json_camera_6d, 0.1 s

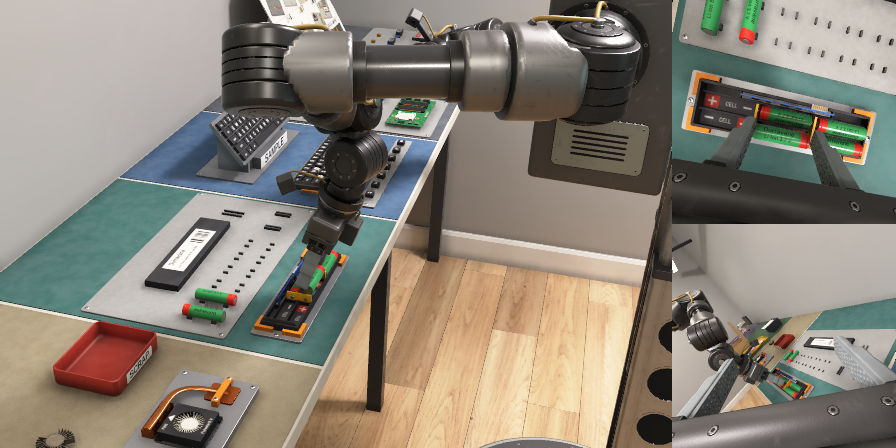R 75 -260 1510, -78 35 -52, -56 -2 83, 110. L -38 69 1337, -33 79 53, 29 -45 85, 64. Camera 745, 2 -88 -48
{"right": {"position": [0.075, -0.260, 1.510], "rotation": [-0.279, -0.938, -0.207, -0.558, -0.017, 0.830], "gripper": 0.110}, "left": {"position": [-0.038, 0.069, 1.337], "rotation": [-0.901, -0.427, 0.080, 0.287, -0.448, 0.847], "gripper": 0.064}}

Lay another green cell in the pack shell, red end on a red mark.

{"right": {"position": [0.075, -0.260, 1.510], "rotation": [-0.278, -0.938, -0.207, -0.558, -0.018, 0.829], "gripper": 0.110}, "left": {"position": [-0.038, 0.076, 1.341], "rotation": [-0.901, -0.426, 0.080, 0.287, -0.448, 0.847], "gripper": 0.054}}
